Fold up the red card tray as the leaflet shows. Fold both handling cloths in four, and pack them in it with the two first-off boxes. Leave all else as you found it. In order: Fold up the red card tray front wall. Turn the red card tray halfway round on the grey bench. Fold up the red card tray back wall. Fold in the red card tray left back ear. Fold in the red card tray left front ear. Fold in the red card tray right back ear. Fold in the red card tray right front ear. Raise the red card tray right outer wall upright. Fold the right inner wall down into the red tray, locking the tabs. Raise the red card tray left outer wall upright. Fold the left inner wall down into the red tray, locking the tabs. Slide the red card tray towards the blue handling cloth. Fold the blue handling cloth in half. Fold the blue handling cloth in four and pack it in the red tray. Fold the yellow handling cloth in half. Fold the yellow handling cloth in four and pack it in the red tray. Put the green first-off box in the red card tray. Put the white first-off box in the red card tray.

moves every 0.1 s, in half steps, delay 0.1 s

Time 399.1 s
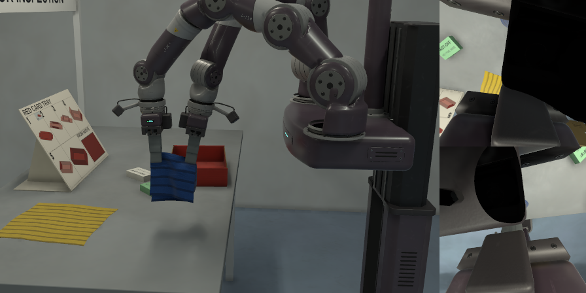C515 R479599578482598501503500600002e524485596 L458600579506600500496500400003e501497554

hold
hold
hold
hold
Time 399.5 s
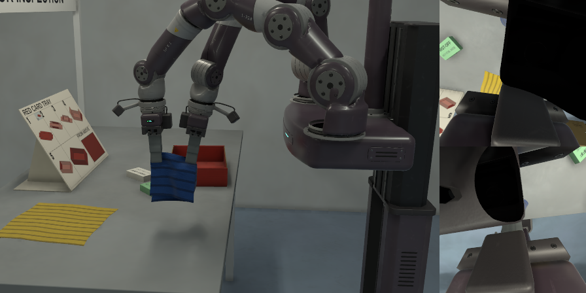C515 R479599578482598501503500600002e524485596 L458600579506600500496500400003e501497554

hold
hold
hold
hold
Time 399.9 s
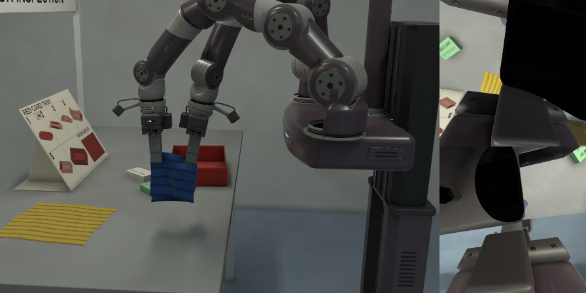C515 R479599578482598501503500600002e524485596 L458600579506600500496500400003e501497554

hold
hold
hold
hold
hold
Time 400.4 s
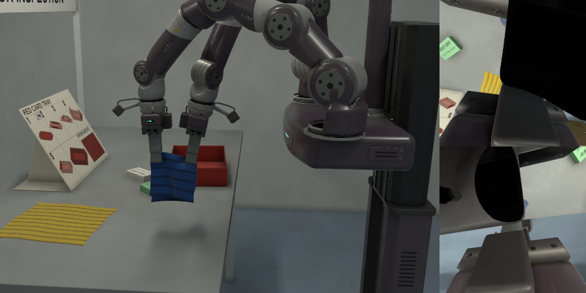C515 R479599578482598501503500600002e524485596 L458600579506600500496500400003e501497554

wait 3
R503500499 L502500501
R503512499 L500512500
R502526501 L501526498
R500536500 L503536499
R501540498499500502500 L503540499
